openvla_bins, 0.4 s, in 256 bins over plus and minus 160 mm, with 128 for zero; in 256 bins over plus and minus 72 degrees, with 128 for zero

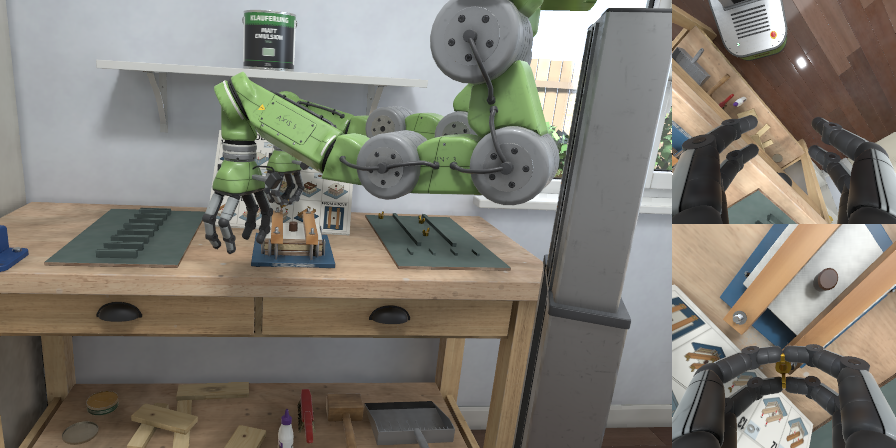R -144 -53 1427, -6 96 27, -63 17 -76, 0, tips 19 -8 129, 18 7 130, -18 7 130, -18 -8 130. L -180 28 976, -6 96 28, -56 20 -81, 60, tips 18 38 147, 18 -38 147, -18 -38 146, -18 38 146. Base. Camera 1323, 6 -96 -27

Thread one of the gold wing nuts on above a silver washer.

120 128 127 128 128 128 0 128 128 128 128 128 128 128 128 128 128 128 128 128 128 128 128 128 128 121 128 128 128 128 128 128 128 128 128 128 128 128 128 128 128
